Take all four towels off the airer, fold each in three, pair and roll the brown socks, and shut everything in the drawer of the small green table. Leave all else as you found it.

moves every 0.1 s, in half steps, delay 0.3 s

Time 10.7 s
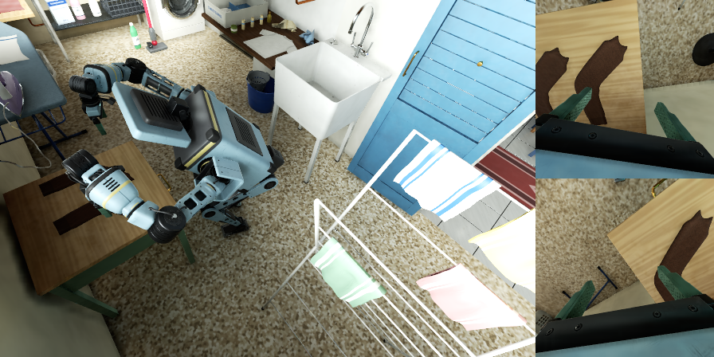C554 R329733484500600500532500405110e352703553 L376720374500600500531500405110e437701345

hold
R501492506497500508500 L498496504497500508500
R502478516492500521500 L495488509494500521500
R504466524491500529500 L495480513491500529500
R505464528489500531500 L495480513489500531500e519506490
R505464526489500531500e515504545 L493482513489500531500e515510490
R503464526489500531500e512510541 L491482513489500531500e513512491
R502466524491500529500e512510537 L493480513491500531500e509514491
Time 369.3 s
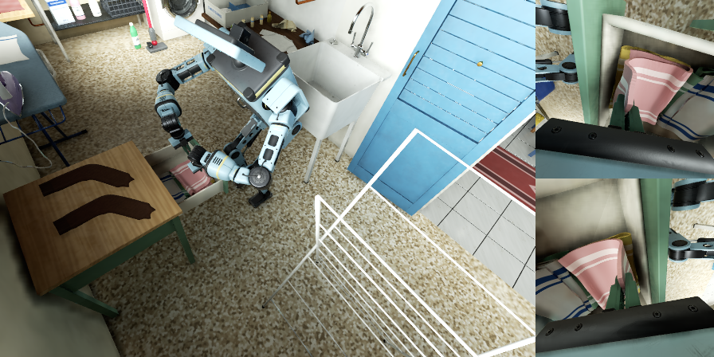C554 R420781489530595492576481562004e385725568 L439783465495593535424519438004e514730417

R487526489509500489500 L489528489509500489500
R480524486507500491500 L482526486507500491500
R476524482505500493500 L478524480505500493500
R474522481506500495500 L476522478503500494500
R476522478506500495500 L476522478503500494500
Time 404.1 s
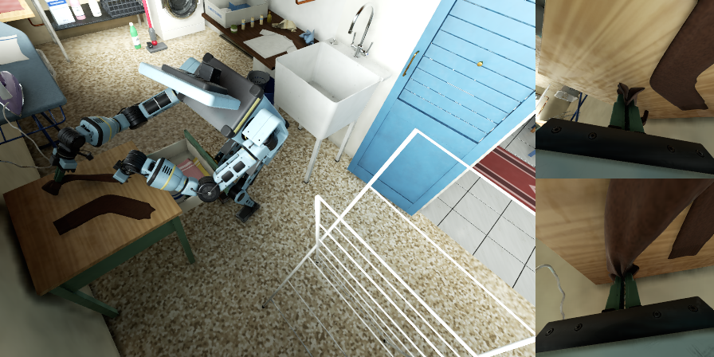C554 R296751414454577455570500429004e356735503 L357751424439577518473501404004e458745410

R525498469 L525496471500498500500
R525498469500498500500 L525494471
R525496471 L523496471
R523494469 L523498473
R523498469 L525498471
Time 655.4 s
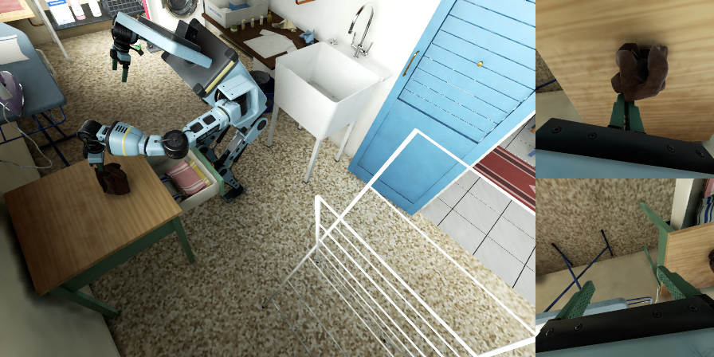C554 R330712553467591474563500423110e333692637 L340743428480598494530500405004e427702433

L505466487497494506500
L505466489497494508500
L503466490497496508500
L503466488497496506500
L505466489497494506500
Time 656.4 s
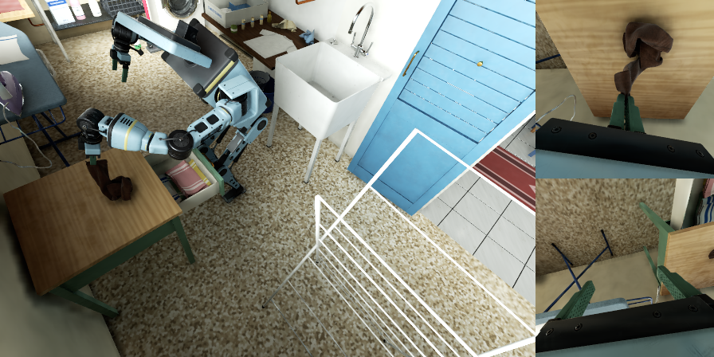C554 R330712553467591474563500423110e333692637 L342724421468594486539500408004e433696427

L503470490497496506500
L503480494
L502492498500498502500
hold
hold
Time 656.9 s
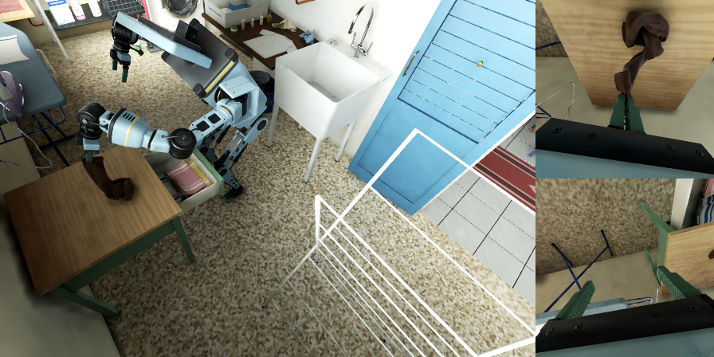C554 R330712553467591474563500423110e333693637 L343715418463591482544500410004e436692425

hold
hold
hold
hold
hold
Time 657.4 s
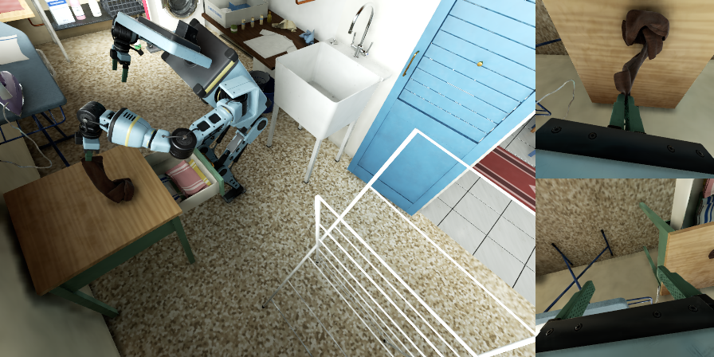C554 R330712553467591474563500423110e333692637 L343714418462591481545500411004e436691425

hold
L498480496498498502500
L495462492496496504500
L495454490497496506500
L495458490497496506500
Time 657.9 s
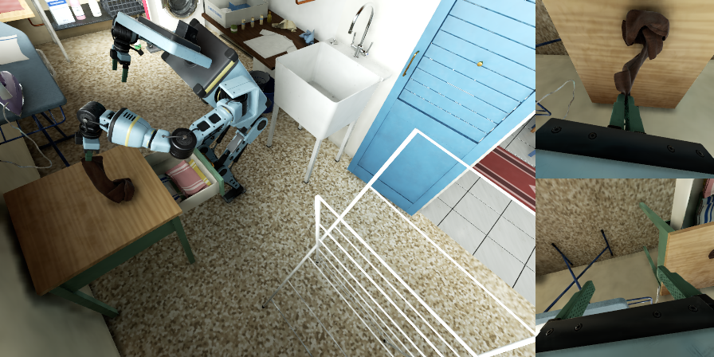C554 R330712553467591474563500423110e333692637 L343714418462591481545500410004e436691425

L495456490497496506500
L495458490497494506500
L495456490495494507500
L495456490495496507500
L493456491497496506500
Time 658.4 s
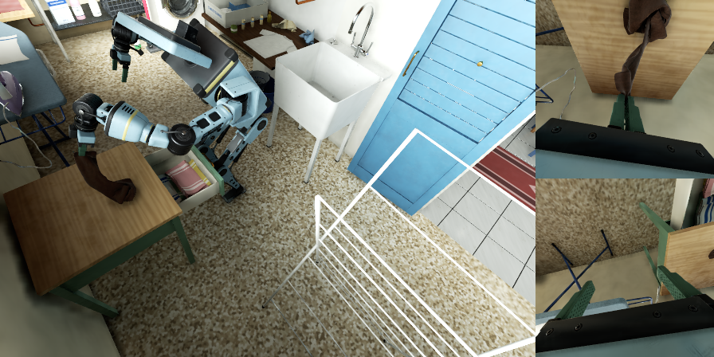C554 R330712553467591474563500423110e333692637 L342703416458588477548500412004e435686426

L493458493497496506500
L491458495495496509500
L489456495495496509500e495474509
L489456495497496506500e493470513
Re500500500 L487456495495498507500e491472513
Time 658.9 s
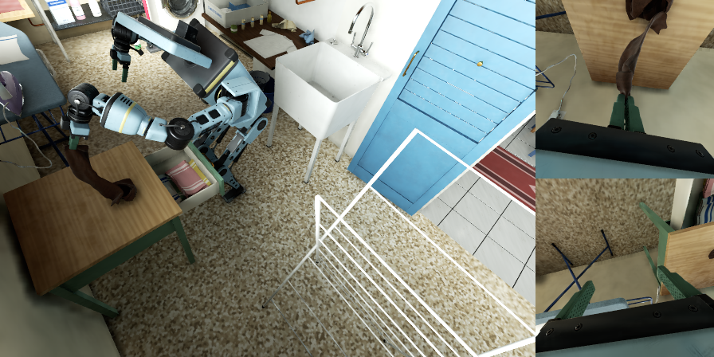C554 R330712553467591474563500423110e333692637 L340691413454584472551500414004e434681428

L487458495495498507500
L487454495495496509500
L490458497495496509500
L488454497495498509500
L487456495497498506500
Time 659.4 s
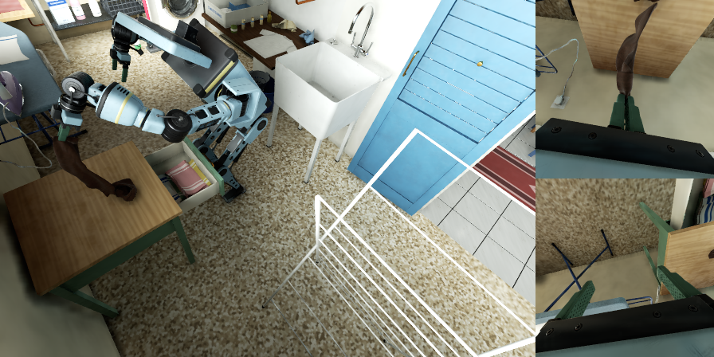C554 R330712553467591473563500423110e333692637 L337679412449580467554499416004e432674431

L490460497497498506500
L494474499496498504500
hold
hold
hold
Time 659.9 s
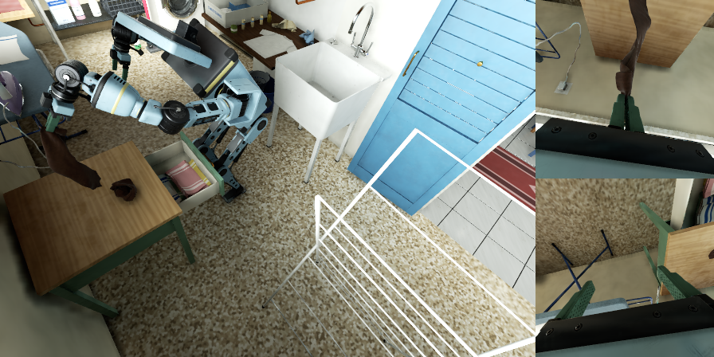C554 R330712553467591474563500423110e333692637 L334667411445575463556500417004e429668435

hold
hold
hold
hold
hold
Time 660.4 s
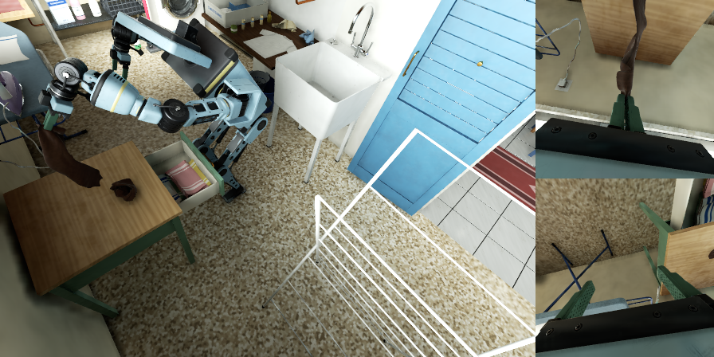C554 R330712553467591474563500423110e333692637 L334666411445574462556500417004e429667436

hold
hold
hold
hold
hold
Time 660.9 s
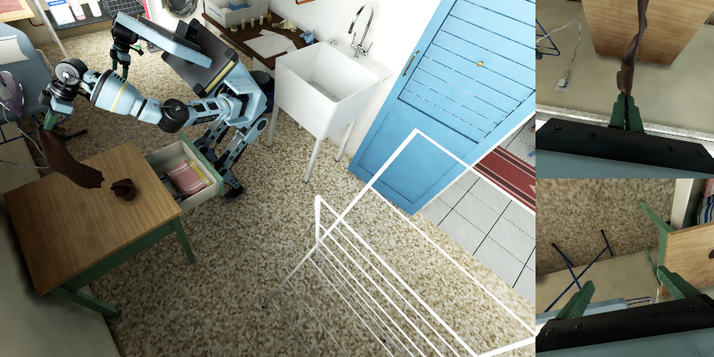C554 R330712553467591474563500423110e333692637 L334666411445574462556500417004e429667436

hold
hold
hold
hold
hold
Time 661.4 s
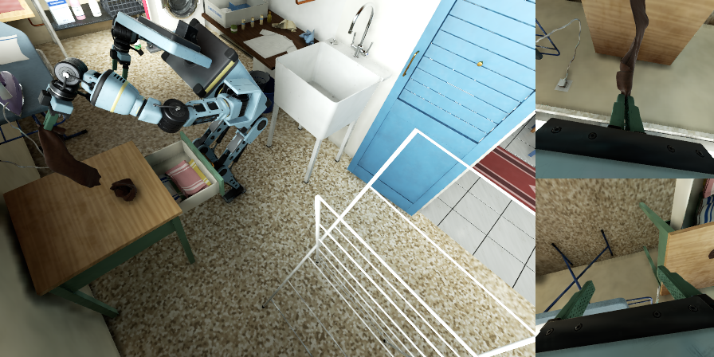C554 R330712553467591474563500423110e333692637 L334666411445574462556500417004e429667436

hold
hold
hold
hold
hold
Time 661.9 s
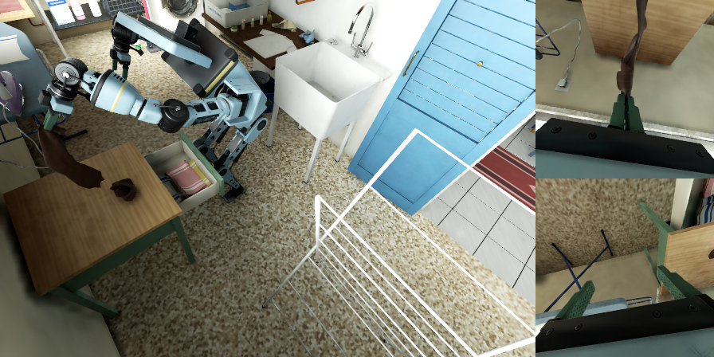C554 R330712553467591474563500423110e333692637 L334666411445574462556500417004e429667436

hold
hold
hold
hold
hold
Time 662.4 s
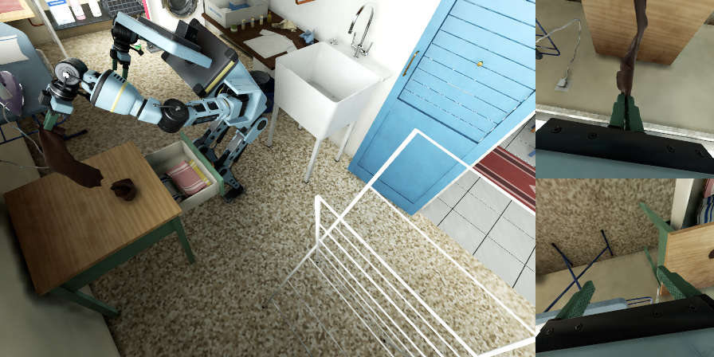C554 R330712553467591474563500423110e333692637 L334666411445574462556500417004e429667436

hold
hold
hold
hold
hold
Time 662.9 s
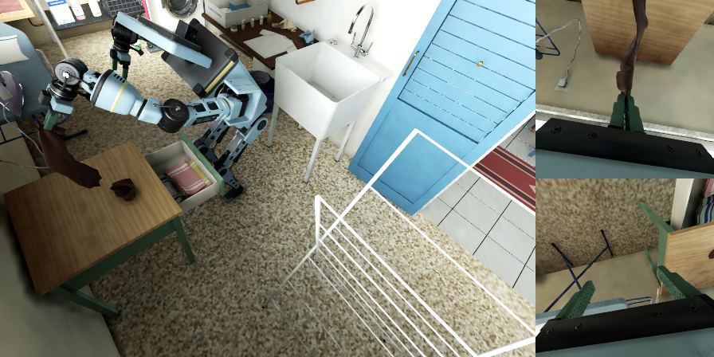C554 R330712553467591474563500423110e333692637 L334666411445574462556500417004e429667436

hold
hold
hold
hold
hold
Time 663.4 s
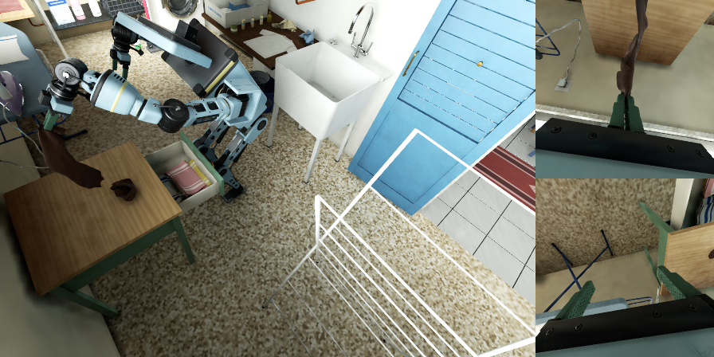C554 R330712553467591474563500423110e333692637 L334666411445574462556500417004e429667436

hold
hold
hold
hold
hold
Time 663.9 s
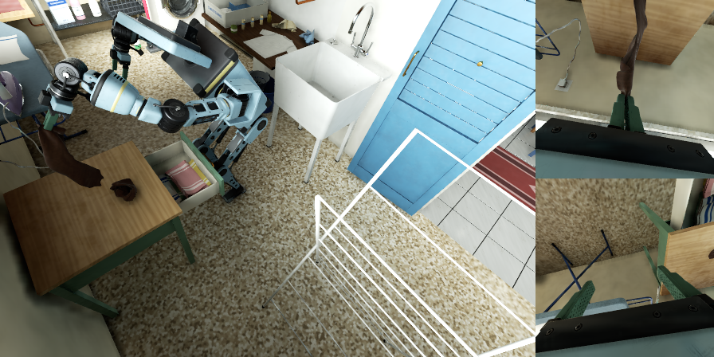C554 R330712553467591474563500423110e333692637 L334666411445574462556500417004e429667436

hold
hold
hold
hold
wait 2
L518504480500498500500
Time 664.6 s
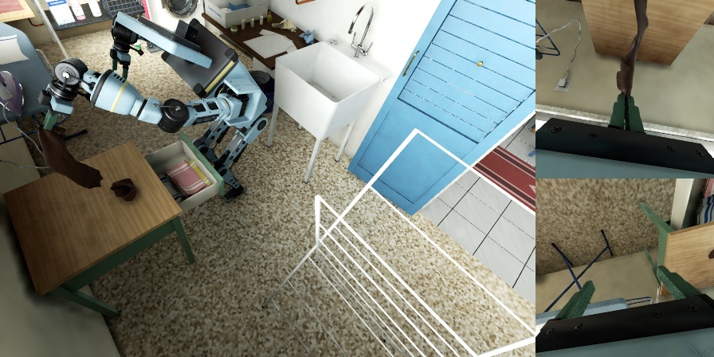C554 R330712553467591474563500423110e333692637 L334666411445574462556500417004e429667436

L536506462
L545508453502496500500
L543508453
L542508455500496500500e539508470
L542508455e541506472
L544506455500498500500
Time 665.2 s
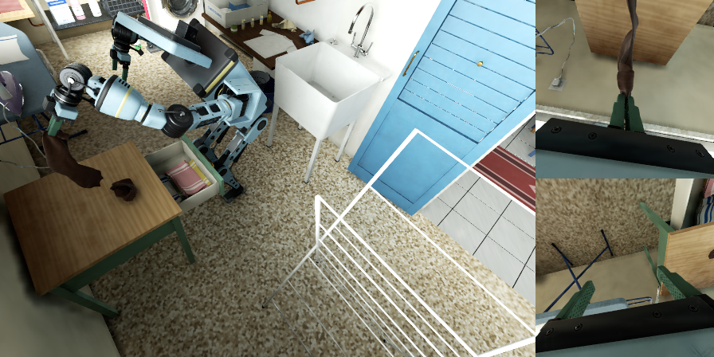C554 R330712553467591473563500423110e333692637 L340667404445574462557500418004e434669431

L544508455500496500500
L544506455
L544508455500496500500
L544508455
L542508455500498500500
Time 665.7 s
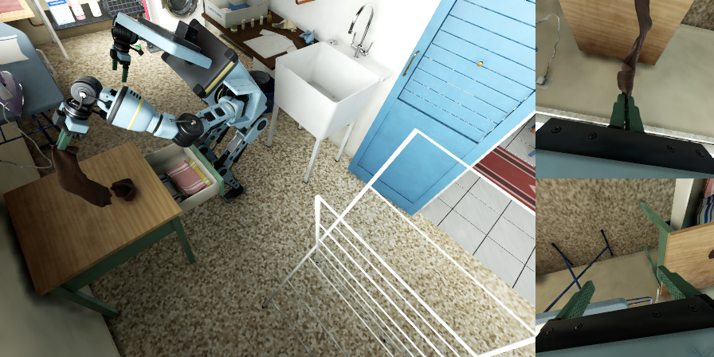C554 R330712553467591473563500423110e333693637 L351669392446574460560500420004e444672423

L542506455500496500500
L543506453
L543508453500496500500
L542508457e529502487
L526508475e523500492
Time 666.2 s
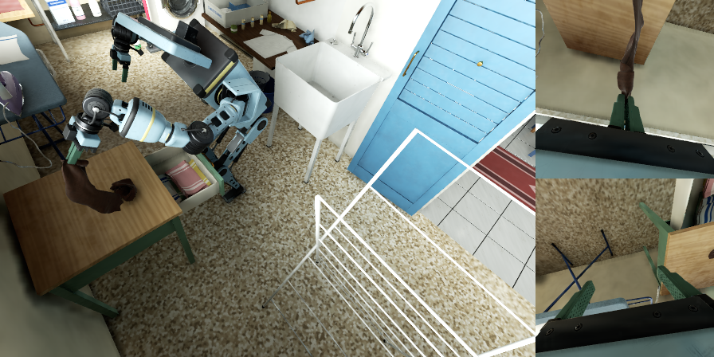C554 R330712553467591473563500423110e333693637 L363671380447574459562500421004e453675418

L509508491
L500510500
L498506500
L500506500
L500508500
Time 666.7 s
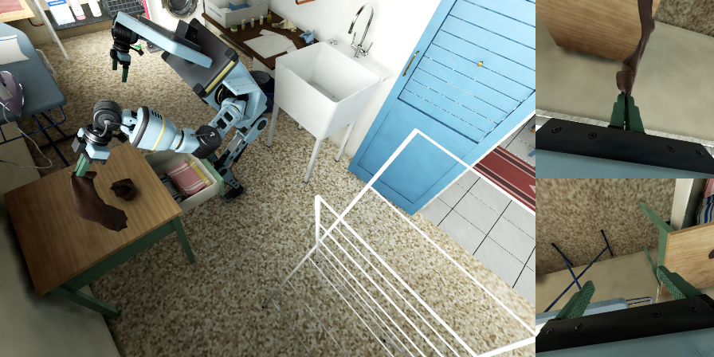C554 R330712553467591474563500423110e333692637 L371674372448574458563500422004e460677415

L498514504
L495520507
L495524507
L495524507
L495522507
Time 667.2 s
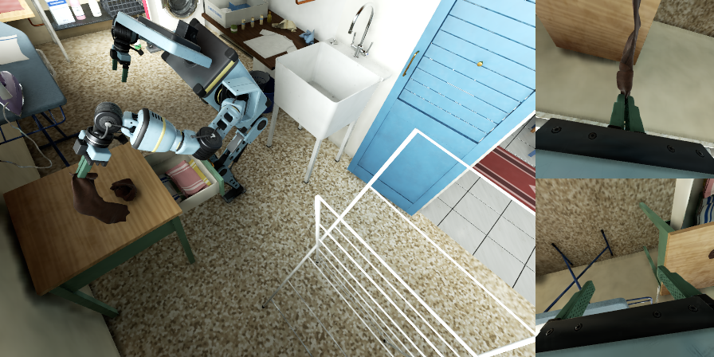C554 R330712553467591474563500423110e333692637 L371676372448574458563500422004e460679415

L495522507
L495524507
L493522509
L491522511
L488520515
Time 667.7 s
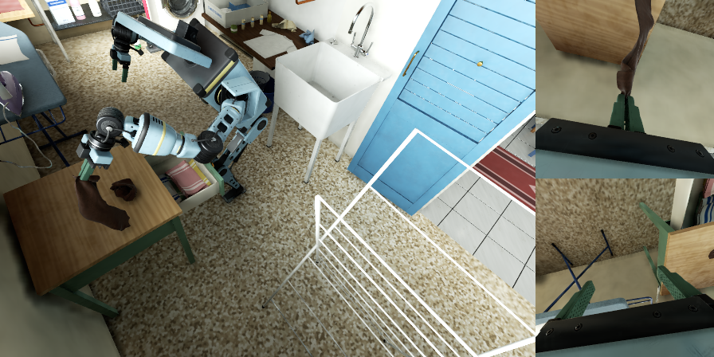C554 R330712553467591474563500423110e333692637 L369682374448574458563500423004e461682414

L486518518
L486518518
L486518518
L486518518
L484518520
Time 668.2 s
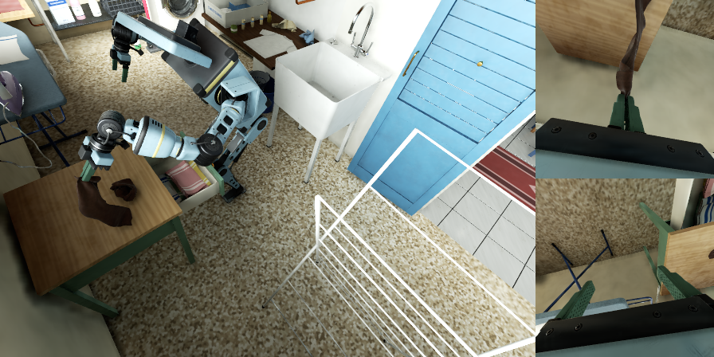C554 R330712553467591474563500423110e333692637 L367688377448574458563500423004e461686414

L484518520
L486518518
L486518518
L484522520
L484526520502500498500e496506502
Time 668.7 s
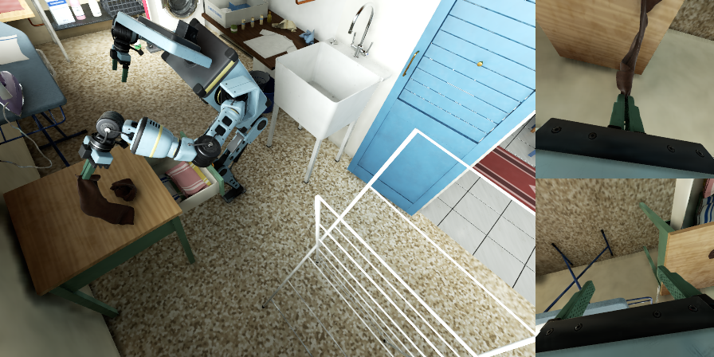C554 R330712553467591474563500423110e333692637 L362693382448574458563500422004e459688414

L484528520502502498500
L482526522
L482528522500502500500
L484526520500502500500
L484526520
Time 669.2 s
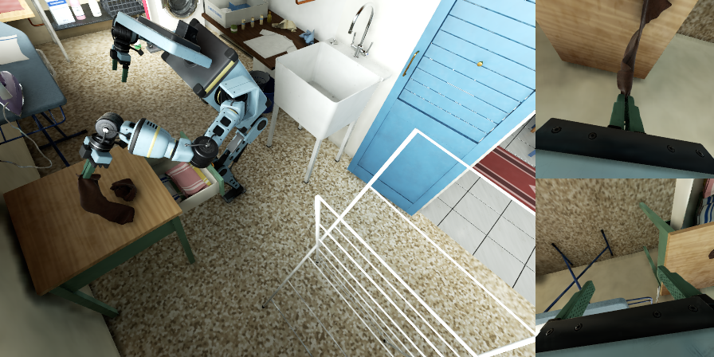C554 R330712553467591474563500423110e333692637 L358699387448575458563500422004e457690415

L482526522502502500500
L482526522
L484526520500502500500
L484528520
L482528520500502498500
